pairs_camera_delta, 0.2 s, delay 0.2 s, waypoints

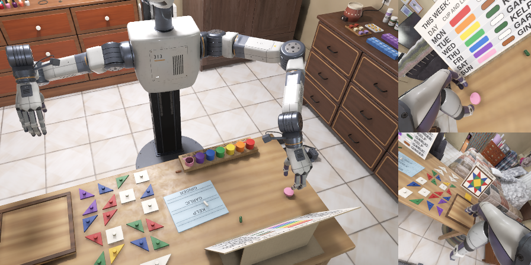R -540 -42 1088, -1 71 71, 27 68 -68, 96, tips 15 -12 123, 21 106 124, 4 106 125, -13 107 122, -28 104 102. L 340 176 1162, -1 71 71, -36 -66 66, 48, tips 15 -15 124, 23 -78 125, 6 -78 126, -10 -40 66, -21 -39 59. Base. Camera 1025, 1 -71 -71

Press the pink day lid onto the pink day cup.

R: position x=+0 y=+0 z=+0 | L: position x=+7 y=+22 z=+17 rotation rx=+0.2 ry=-0.4 rz=-0.6 grip=-1 thumb thumb_x=+0 thumb_y=+0 thumb_z=+0 index index_x=+0 index_y=+0 index_z=+0 middle middle_x=+0 middle_y=+0 middle_z=+0 ring ring_x=+0 ring_y=+0 ring_z=+0 little little_x=+0 little_y=+0 little_z=-1 | base forward=+0 left=+0 turn_left=+0.0
